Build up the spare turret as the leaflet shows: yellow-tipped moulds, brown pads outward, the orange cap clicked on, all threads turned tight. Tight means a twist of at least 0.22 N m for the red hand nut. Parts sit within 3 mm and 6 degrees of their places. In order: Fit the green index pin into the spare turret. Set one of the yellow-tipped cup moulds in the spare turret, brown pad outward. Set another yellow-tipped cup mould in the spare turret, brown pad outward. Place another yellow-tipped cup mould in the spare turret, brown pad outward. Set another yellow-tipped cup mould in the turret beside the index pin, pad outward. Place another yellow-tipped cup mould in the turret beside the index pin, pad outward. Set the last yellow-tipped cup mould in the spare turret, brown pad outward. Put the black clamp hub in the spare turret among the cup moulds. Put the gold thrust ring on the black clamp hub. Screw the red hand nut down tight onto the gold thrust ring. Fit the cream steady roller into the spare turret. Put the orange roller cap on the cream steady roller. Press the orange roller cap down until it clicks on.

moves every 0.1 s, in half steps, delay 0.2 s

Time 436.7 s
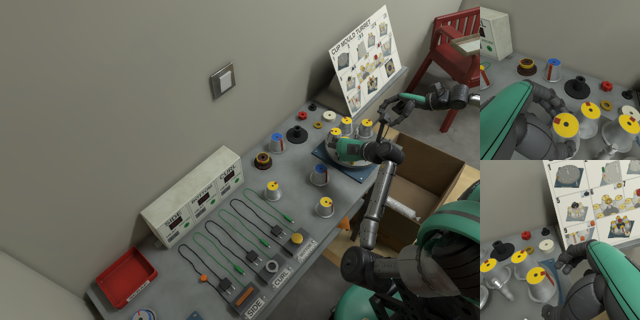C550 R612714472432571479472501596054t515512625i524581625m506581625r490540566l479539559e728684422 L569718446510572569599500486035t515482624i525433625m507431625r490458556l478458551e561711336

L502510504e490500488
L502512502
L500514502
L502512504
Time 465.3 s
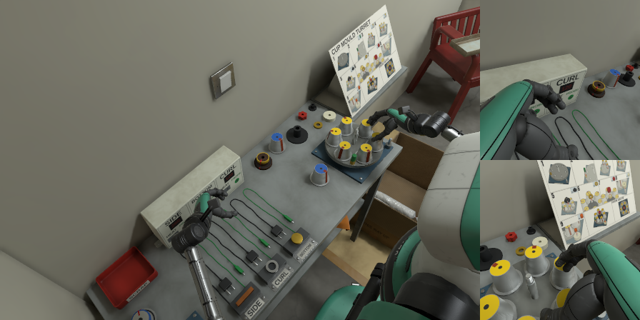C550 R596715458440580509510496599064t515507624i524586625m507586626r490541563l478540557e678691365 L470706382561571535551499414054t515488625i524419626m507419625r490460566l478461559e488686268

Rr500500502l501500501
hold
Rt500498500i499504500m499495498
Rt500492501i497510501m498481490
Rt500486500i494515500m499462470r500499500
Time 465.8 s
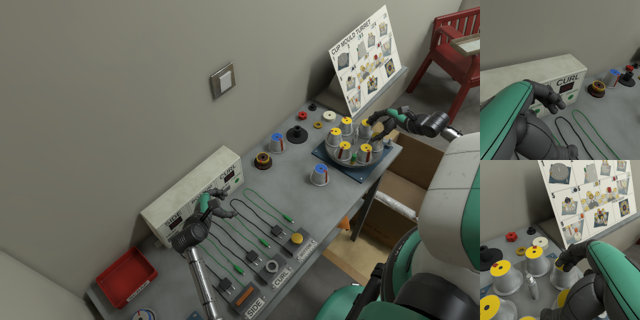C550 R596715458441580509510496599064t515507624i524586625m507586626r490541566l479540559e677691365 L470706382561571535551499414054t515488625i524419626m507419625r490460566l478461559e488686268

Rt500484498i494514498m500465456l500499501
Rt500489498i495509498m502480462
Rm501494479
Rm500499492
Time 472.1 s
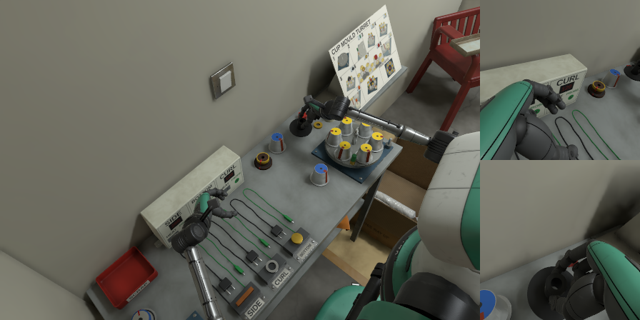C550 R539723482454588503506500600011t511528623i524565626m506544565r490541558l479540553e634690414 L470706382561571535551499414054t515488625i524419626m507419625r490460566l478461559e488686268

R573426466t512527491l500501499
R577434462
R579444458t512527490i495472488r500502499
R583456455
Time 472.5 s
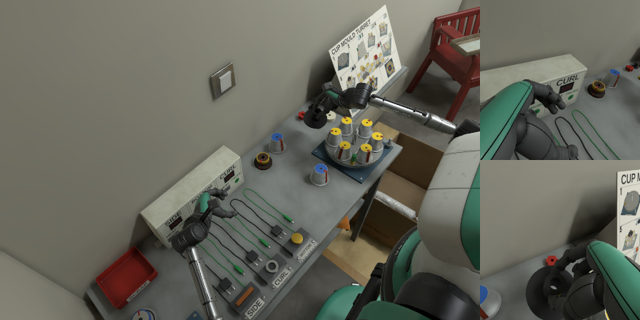C550 R552706476453588504506499600012t513528624i525565626m506545563r490541557l478541551e650680414 L470706382561571535551499414054t515488625i524419626m507419625r490460566l478461559e488686268

R589474455
R593492457t502528490i504476491
R583514463t497528490
R567532472
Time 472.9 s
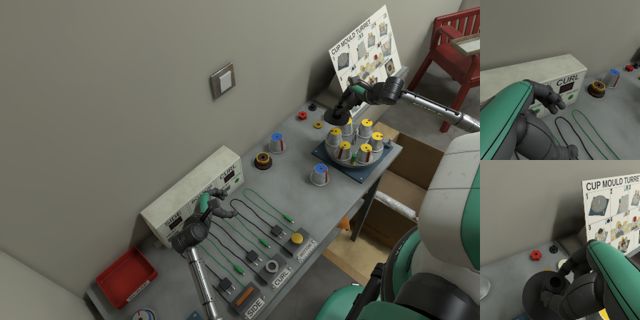C550 R569697467453588503506499600013t525527624i515565625m506545563r490543556l478542551e664680404 L470706382561571535551499414054t515488625i524419626m507419625r490460566l478461559e488686268

R541536483
R520532493t497527490i505475490
R506518498
R502508500
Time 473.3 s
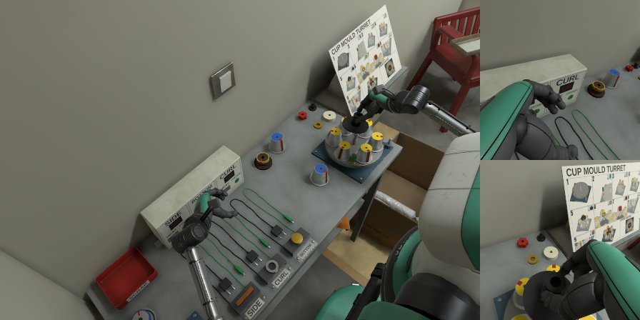C550 R583701461453588503506500600013t523527624i515566625m506545563r490543556l478542551e670690388 L471706382561571535551499414054t515488625i524419626m507419625r490460566l478461559e488686268

Rt499527490i503473489
hold
R500498500500500498500
R500500498502500496500t506526491i497471488
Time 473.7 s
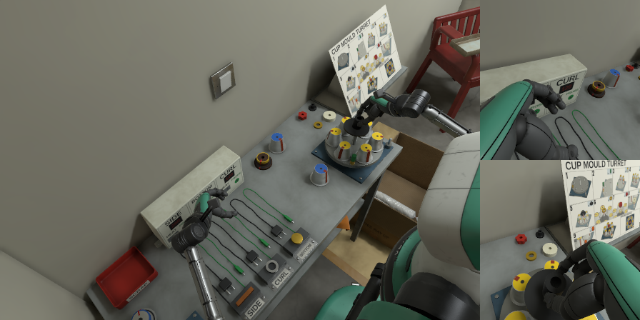C550 R584704460454588503506500600013t518528624i520567626m506545563r490543556l478542551e670691387 L470706382561571535551499414054t515488625i524419626m507419625r490460566l478461559e488686268

R502504498504500492500
R502506496504500490500t510526491i499472488
R502506498504500492500i505474490
R502506498504500496500t503527490
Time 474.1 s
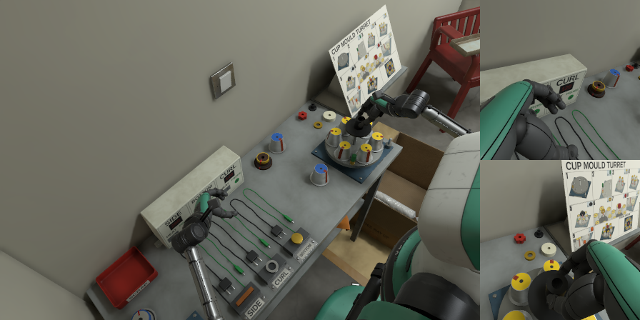C550 R584705460456590504506498600013t517527624i515566625m506545563r490543556l478542551e670690387 L470706382561571535551499414054t515488625i524419626m507419625r490460566l478461559e488686268

R502510498502500498500t499527490
R500510498
R500510500
R500510500
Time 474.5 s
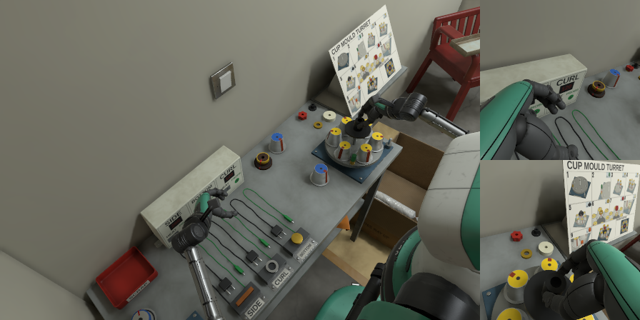C550 R585706460460591506506496600013t521527624i516566625m506545563r490543556l478542551e671690387 L470706382561571535551499414054t515488625i524419626m507419625r490460566l478461559e488686268

R500512500
R500512500
R500510500
R500510500e504496498
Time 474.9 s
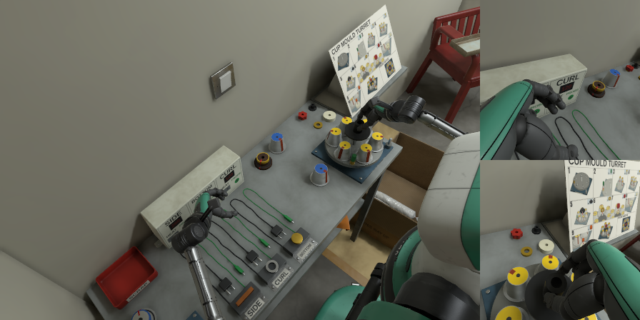C550 R585709460460592506506496600013t519528624i516566625m506545563r490543556l478542551e671690386 L470706382561571535551499414054t515488625i524419626m507419625r490460566l478461559e488686268

R502510500
R502510500t500526490i504473489
R500512500
R500510500
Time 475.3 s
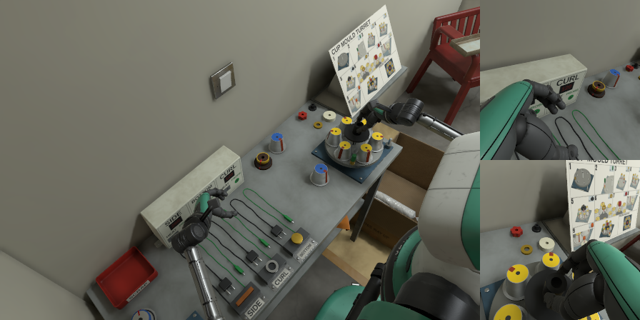C550 R585711460460592506506496600013t519528624i516566625m506545563r490543556l478542551e671690386 L470706382561571535551499414054t515488625i524419626m507419625r490460566l478461559e488685268

R500510502t505527490i495473488
R500512502
R500512504t510527491
R500514502i501474489
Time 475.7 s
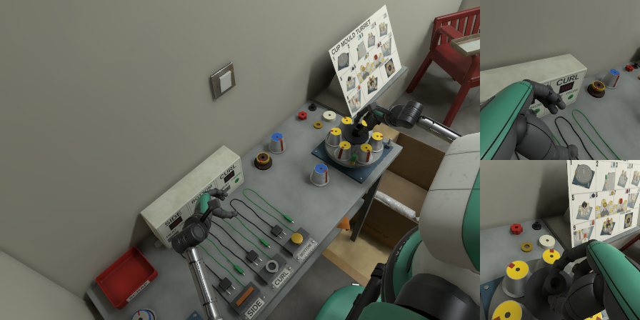C550 R585714460460592506506496600012t513528623i525565625m506545563r490543556l478542551e671690385 L470706381561571535551499414054t515488625i524419626m507419625r490460566l478461559e488686268

R500510500
R502508498t502528490i502474490
R502510498
R500512500
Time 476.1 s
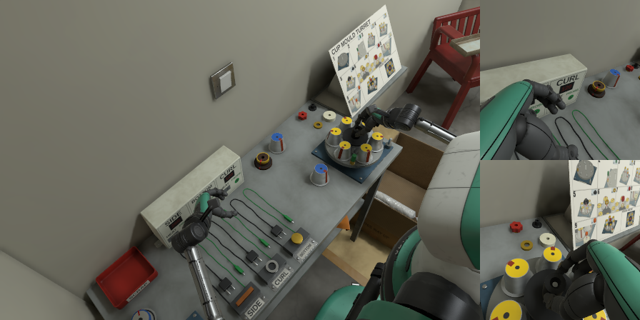C550 R585717460460592506506496600013t520527624i520566625m506545563r490543556l478542551e671691384 L470706382561571535551499414054t515488625i524419626m507419625r490460566l478461559e488686268

R500514498
R502512498t500527490i505474490
R502510498
R502510498
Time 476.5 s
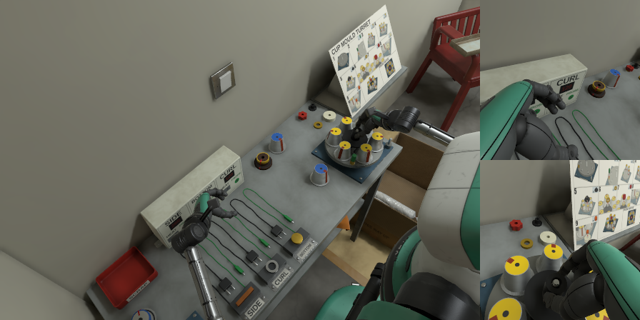C550 R584719460460592506506496600013t520527624i515566625m506545563r490543556l478542551e671692383 L470706382561571535551499414054t515488625i524419626m507419625r490460566l478461559e488686268

R500510500
R500512500
R502510500
R502510500
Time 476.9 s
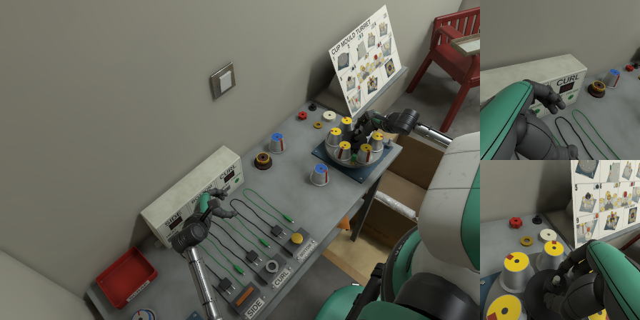C550 R585722460460592506506496600013t519527624i518566625m506545563r490543556l478542551e671692383 L470706382561571535551499414054t515488625i524419626m507419625r490460566l478461559e488686268

R502510500
hold
hold
Rt501527491i502473489
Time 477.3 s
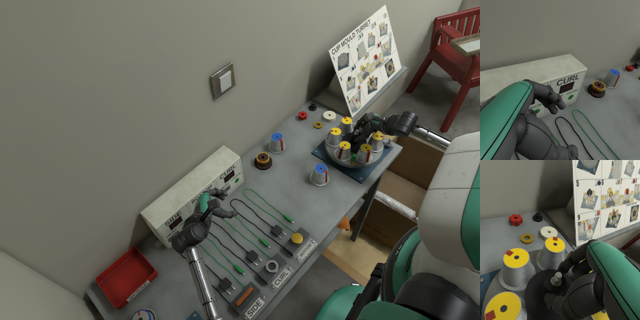C550 R585724460460592506506496600013t518527624i518566625m506545563r490543556l478542551e671693382 L470706382561571535551499414054t515488625i524419626m507419625r490460566l478461559e488686268

hold
R500500498t500520494i501479493
Rt500507498i499493498
R500498500t500499500i499500500
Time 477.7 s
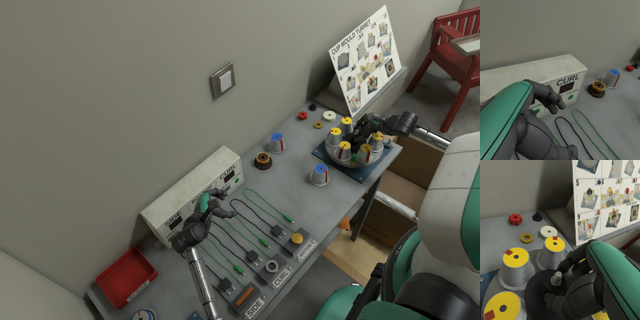C550 R585724460460592506506496600013t518527624i519566626m506545563r490543556l478542551e671693382 L470706382561571535551499414054t515488625i524419626m507419625r490460566l478461559e488686268

Ri500501500
R500494500t501498500i500501500
R500482498t501498500i500502500e504492508
R500468500t500497500i500502500e504488512
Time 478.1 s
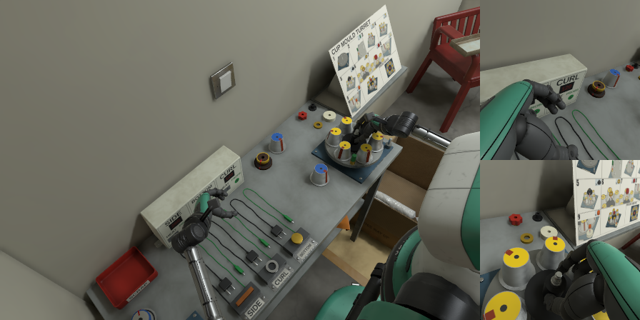C550 R585724460460592506506496600016t518525624i518568626m506545563r490543556l478542551e671693382 L470706382561571535551499414054t515488625i524419626m507419625r490460566l478461559e488686268

R498454502t499491500i499508500m500499505r500499502l500499501e502488516
R494446506t497489500i498511500m500499506r500498506l501498505e497488522
R488460514i497509499m500500506r500498504l500498504e493488530
R483480523m500500506r500497504l501498504
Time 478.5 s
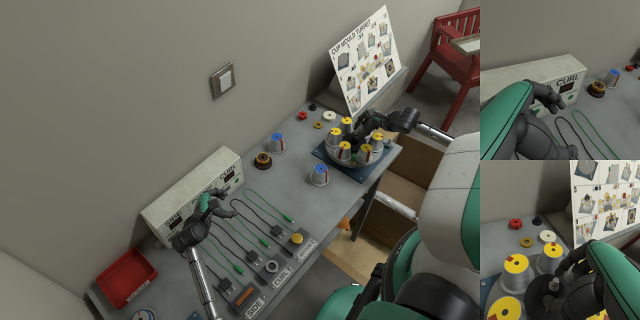C550 R584718460460591506506496600022t518522624i518572626m506544564r490543556l478542551e671691384 L470706382561571535551499414054t515488625i524419626m507419625r490460566l478461559e488685268

R481498525t499498500m500500505r500498504l501498503
R483506523m500500504
R490506514t499500500m500500502l500500502
Rr500501502
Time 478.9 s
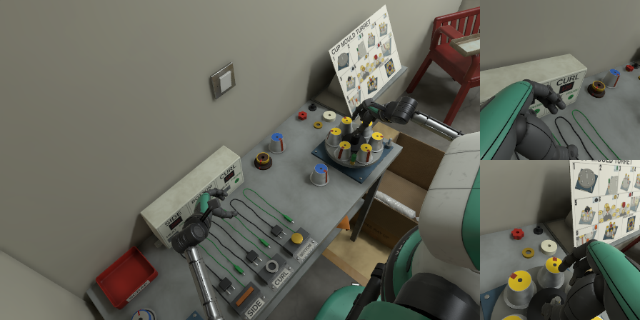C550 R581713464460592506506496600034t516513624i515581625m506544572r490539562l479538556e669689390 L470706382561571535551499414054t515488625i524419626m507419625r490460566l478461559e488685268

Rl500501501
Rl500501501
hold
Rt500497501i500504501r500500501
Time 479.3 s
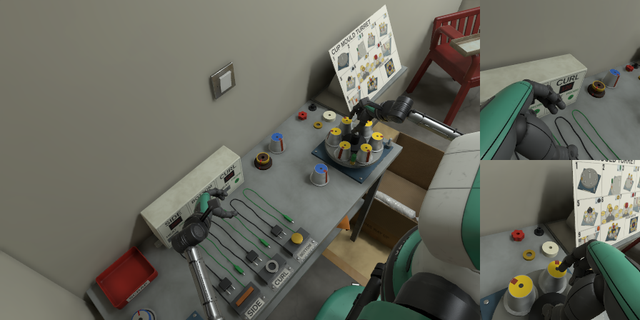C550 R580714466460592506506496600034t515513624i515581625m506544574r490540565l478538558e668689392 L470706382561571535551499414054t515488625i524419626m507419625r490460566l478461559e488685268

Rt500490501i500512501
Rt500482500i500519500
Rt500479498i500519498
Ri500512497
Rt500492498
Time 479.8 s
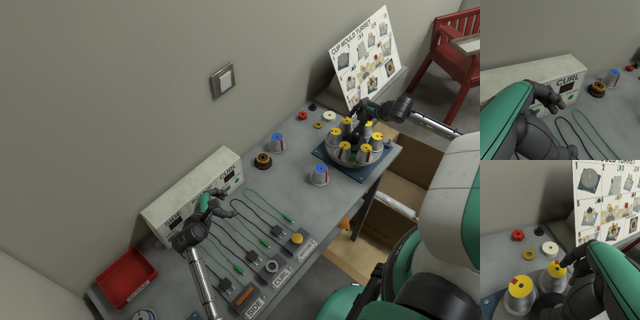C550 R580714466460591506506496600050t515503625i515593626m506544574r490540566l478539559e668689392 L470706382561571535551499414054t515488625i524419626m507419625r490460566l478461559e488685268

hold
hold
hold
hold
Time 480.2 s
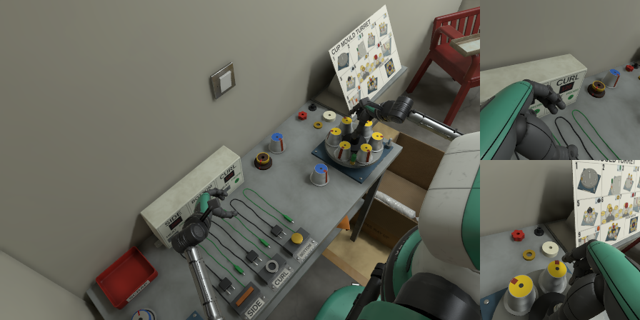C550 R580714466460591506506496600070t515488623i515601625m506544574r490540566l478539559e668689392 L470706382561571535551499414054t515488625i524419626m507419625r490460566l478461559e488685268

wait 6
R492502508500496498500t500507501i500499500
R485504518500490494500t500512501i500494500
R475506531498486490500t500515501i500490500
R467506541498482486500t500513495
R462506549500476484500t500513488i500491491e472444573
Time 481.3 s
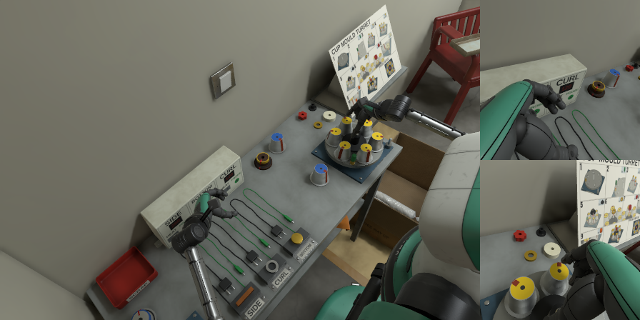C550 R579714468462592505503496600062t515494624i515598626m506544574r490540566l478539559e667687395 L470706382561571535551499414054t515488625i524419626m507419625r490460566l478461559e488685268

R458506551501472482500t501512483i500489484e466436573
R458508553501470480500t500507491i500491487e456446565
R460508553503472480500t499506497i500495498m500500499r500500499e444474552
R462512553503472480500t500501498i500500498m500500501r499500500e435508536
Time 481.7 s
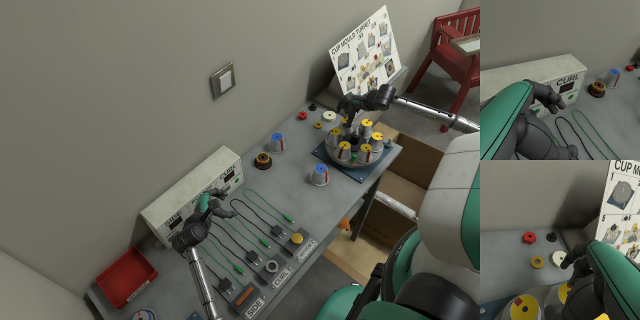C550 R571717477472596498486498599036t516512614i515583618m506544574r490540566l478539559e661677409 L470706382561571535551499414054t515488625i524419626m507419625r490460566l478461559e488686268

R460518549505470480500t500501499i500498499m499500500r500500499
R457526545505470482500t500507498i501492496m500500498r500501498l501500498
R459534539507472482500t500500498i500501497m501500500r501500500l501500500
R469546529508476486500t500502499i500500499m501500500
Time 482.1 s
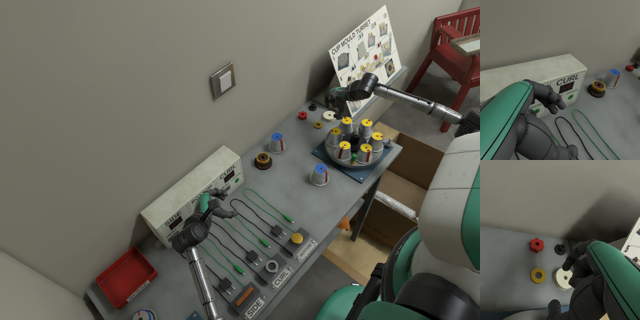C550 R564719488488599496465500594030t516516609i515578611m506544574r490540566l478539559e648676418 L470706382561571535551499414054t515488625i524419626m507419625r490460566l478461559e488686268

R479558519506480488500t501497499i500503498m500500501r500500501
R488570508504488494500t500497499i500501498l500500501
R496570502
R500558498t500498500
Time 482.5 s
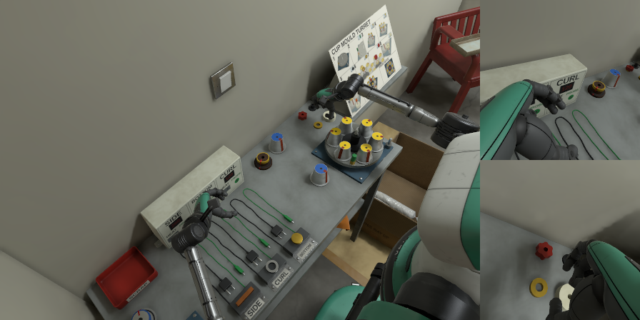C550 R558729495500600498449501586027t516519607i516577609m507544574r491540566l479539559e635681420 L470706382561571535551499414054t515488625i524419626m507419625r490460566l478461559e488686268

R500538498502500500500
R500520498
hold
hold
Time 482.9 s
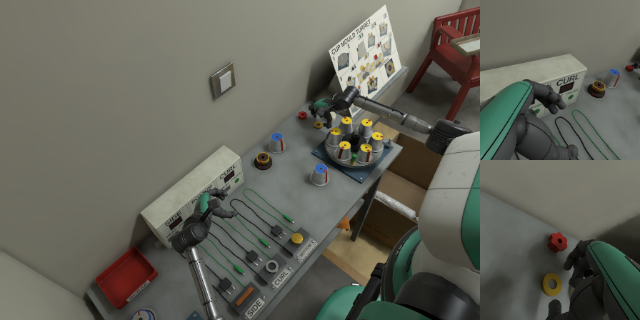C550 R557741495501600500448501585030t516516607i516578607m506544574r490540566l479539560e633685418 L470706382561571535551499414054t515488625i524419626m507419625r490460566l478461559e488686268

hold
R498504504
R498512506
R496520508
R496524508
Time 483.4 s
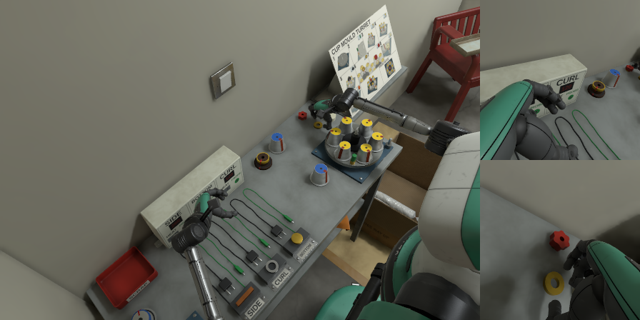C550 R557742495501600500448500585030t516516607i516578607m506544574r490540566l479539560e632685418 L470706382561571535551499414054t515488625i524419626m507419625r490460566l478461559e488686268

R498522506
R500518502
R500510502
hold
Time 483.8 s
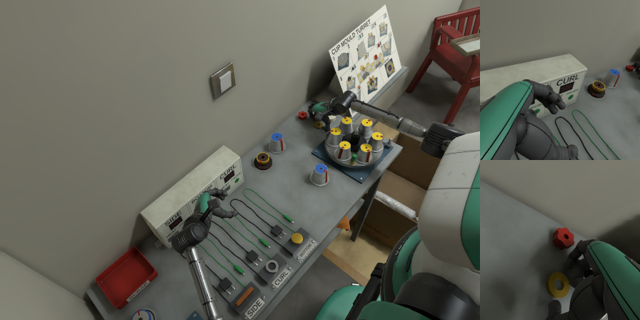C550 R557747497501600500448501585030t516516607i516578607m506544574r490540566l479539560e629687417 L470706382561571535551499414054t515488625i524419626m507419625r490460566l478461559e488686268

hold
hold
Rt500501500
R502502500
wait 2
R500504500
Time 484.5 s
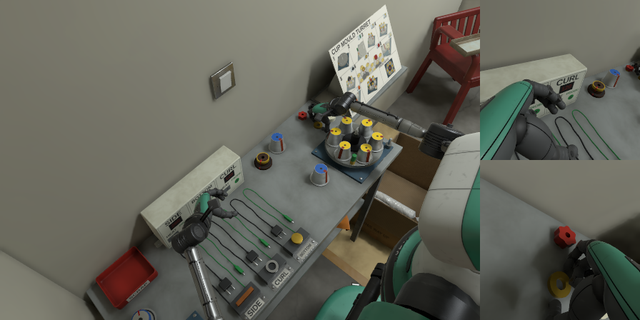C550 R557748497501600500448500585029t516516607i516578607m506544574r490540566l479539560e629687417 L470706382561571535551499414054t515488625i524419626m507419625r490460566l478461559e488686268

Rt500499500
Rt501506500i501495501
hold
Rt501505499
Ri500495500
Rt500501500i500495500
Rt500501500i500495500
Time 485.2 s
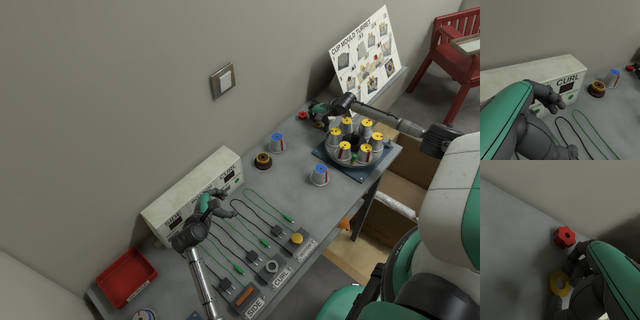C550 R557748497501600500448500585022t517522607i517573607m506544574r490540566l479539560e629687417 L470706382561571535551499414054t515488625i524419626m507419625r490460566l478461559e488686268

Rt500502500i500498500
Rt500501500
R502504500t500503499i500497499m500500498r500500498l500500498
Rt500503499m500500497r500500497
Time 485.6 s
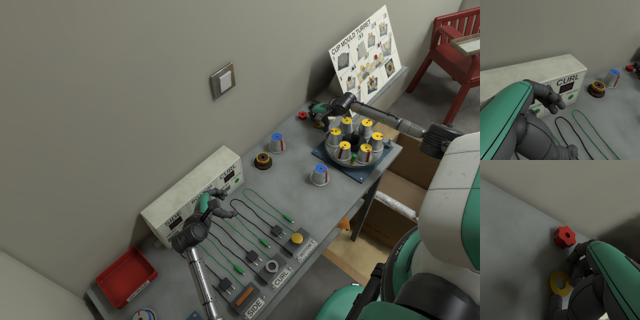C550 R557748497500600500448500585019t517522606i517569607m506544574r490540566l479539560e629687417 L470706382561571535551499414054t515488625i524419626m507419625r490460566l478461559e488686268

Rt500504499i500495499m500500497l501500497
R500504498m500500497r500500497
Rt500504499m500500497r500500497l501501497
Ri501495499m500500497
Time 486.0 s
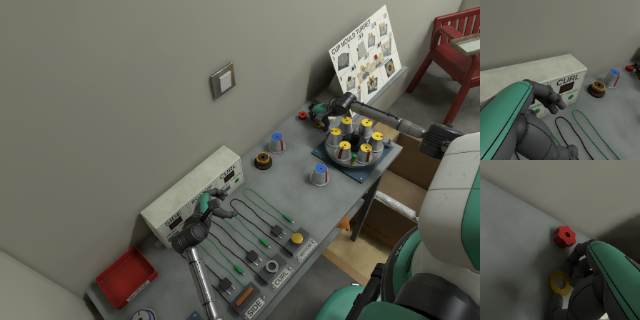C550 R557748497501600500448500585018t517524606i517569607m506544571r490540563l479539557e629687417 L470706382561571535551499414054t515488625i524419626m507419625r490460566l478461559e488686268

Rm500500497r500500497l500500498
R500496498m500500497l500500498
R502482498m500500497r500501497l500500498
R504458496
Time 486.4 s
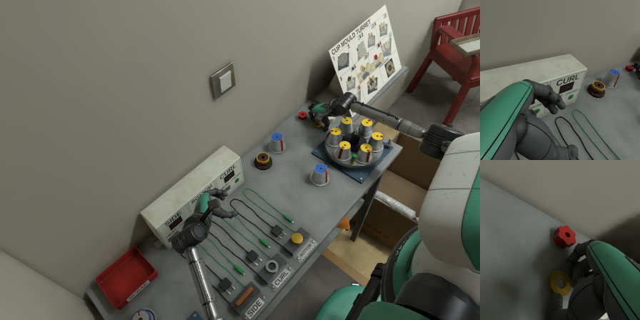C550 R557748497501600500448500585017t517524606i517569607m506544567r490540560l479540554e629687417 L470706382561571535551499414054t515488625i524419626m507419625r490460566l478461559e488686268

R510434490m500501498l500501498
R515418480m500501498r499501498
R523408469
R531406459498500500500
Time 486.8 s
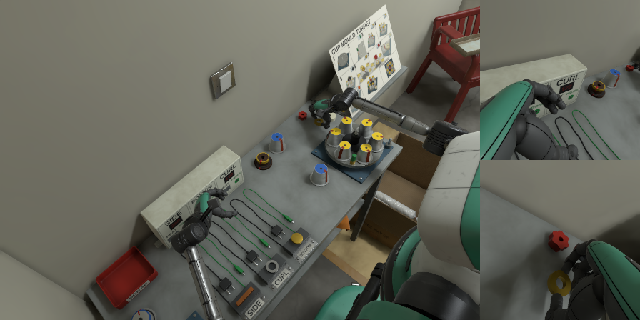C550 R558740496501600500448500585017t517524606i517569607m506544564r491541558l479540552e632685418 L470706382561571535551499414054t515488625i524419626m507419625r490460566l478461559e488686268

R538408449t501504499r500502499l500501500
R540424447
R536446451
R533460457
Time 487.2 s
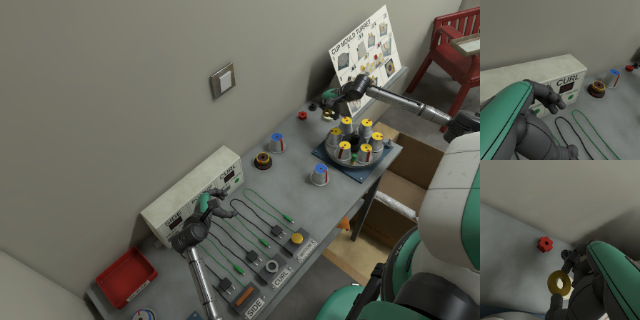C550 R564721488500600500448500585018t517524607i517569607m506545563r490542556l478541551e646676418 L470706382561571535551499414054t515488625i524419626m507419625r490460566l478461559e488686268

R531466459e548430493
R529476457e541466483
R527486455e533526469
R533490455e525566459
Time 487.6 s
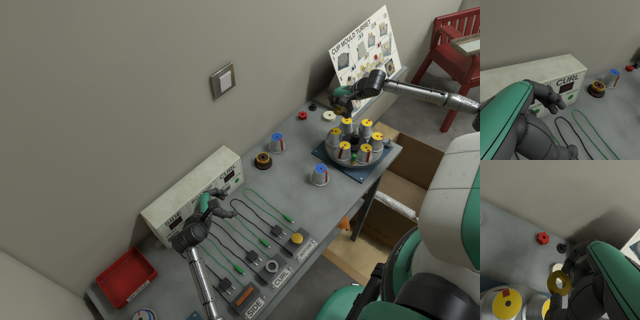C550 R571712479500600500448500585018t517524607i517569607m506545563r490543556l478542551e658662417 L470706382561571535551499414054t515488625i524419626m507419625r490460566l478461559e488686268

R535490457e523566455
R539506453
R540522449
R533530459
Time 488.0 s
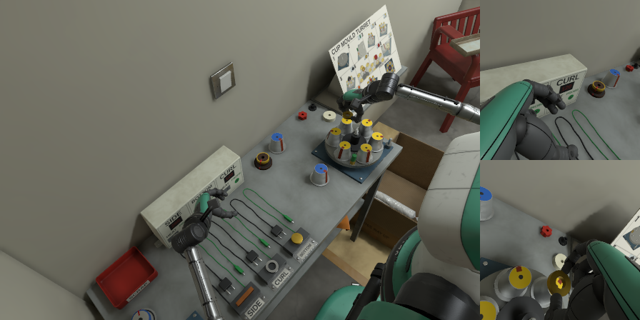C550 R577709469500600500448500585018t517524607i517569607m506545563r490543556l478542551e664672409 L470706382561571535551499414054t515488625i524419626m507419625r490460566l478461559e488686268

R519526475
R506516490
hold
hold
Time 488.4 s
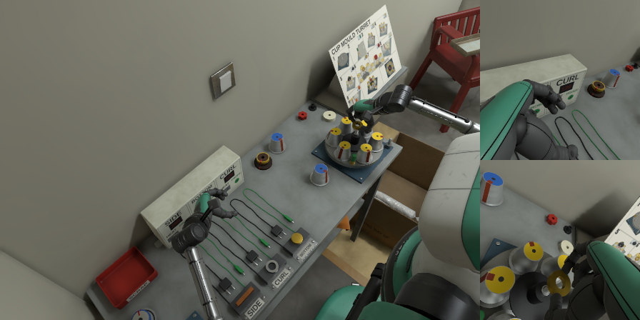C550 R584714461500600500448500585018t517524607i517569607m506545563r490543556l478542551e669681399 L471706382561571535551499414054t515488625i524419626m507419625r490460566l478461559e488686268

hold
hold
R502502500
R502506500
R502508500
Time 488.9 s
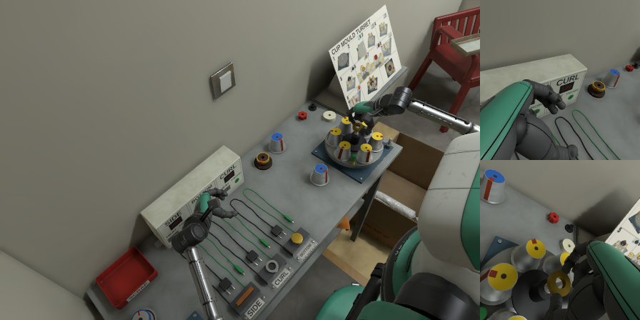C550 R584715461500600499448501585018t517524607i517569607m506545563r490543556l478542551e669681398 L470706382561571535551499414054t515488625i524419626m507419625r490460566l478461559e488686268

R500506500502500500500
R500508500
R500510500
R500510500
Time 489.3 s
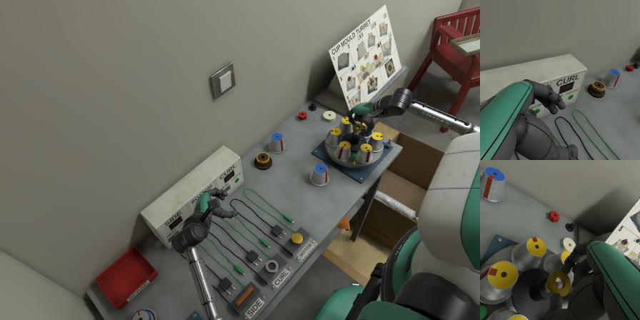C550 R584717461501600500448500585018t517524607i517569607m506545563r490543556l478542551e669682398 L470706382561571535551499414054t515488625i524419626m507419625r490460566l478461559e488686268

R500510500
R500510500
R500510500
R500510500
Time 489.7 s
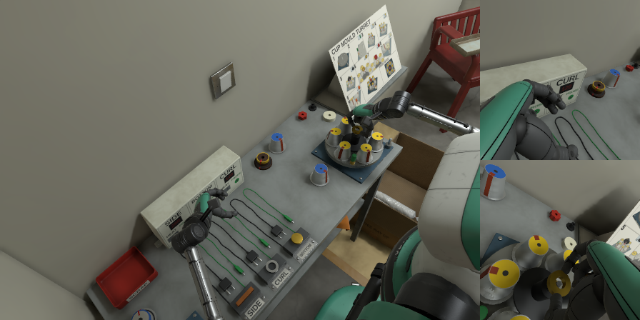C550 R584719461501600500448500585018t517524607i517569607m506545563r490543556l478542551e669682397 L470706382561571535551499414054t515488625i524419626m507419625r490460566l478461559e488686268

R500510500
R500510500
R500510498
R500510498
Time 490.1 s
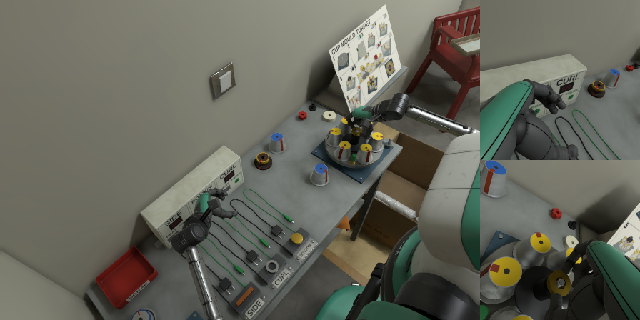C550 R584721461501600500448500585018t517524607i517569607m506545563r490543556l478542551e669683397 L470706382561571535551499414054t515488625i524419626m507419625r490460566l478461559e488686268

R500512500
hold
R500502500
hold
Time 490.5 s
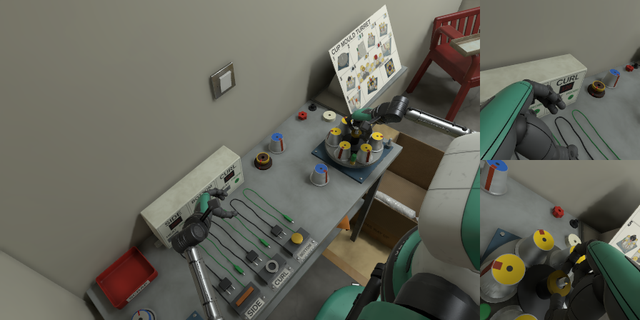C550 R584724461501600500448500585018t517524607i517569607m506545563r490543556l478542551e669683396 L470706382561571535551499414054t515488625i524419626m507419625r490460566l478461559e488686268

hold
R500500500t500502499i500498500
R502498502t500501500i500499500
R502496502t500499500i500501500
R500496502
R500490500t500499500
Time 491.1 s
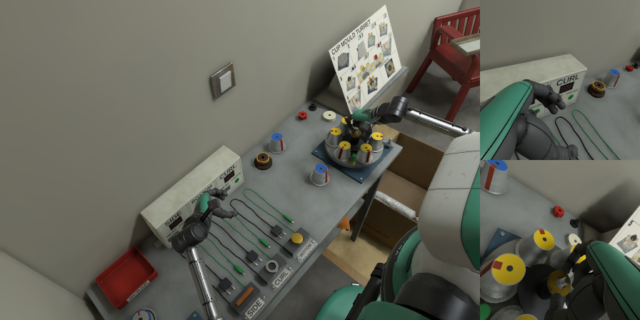C550 R584724461501600500448500585018t517524607i517569608m506545563r490543556l478542551e669683396 L470706382561571535551499414054t515488625i524419626m507419625r490460566l478461559e488686268

R500480500t500498500i500501500
R500470500t498493500i499507500m500499502r500499502l500499501
R500466498t497488506i498512506m500499506r500498504l501498503
R500470498t498491506i498511507m500498507r500496505l501498506
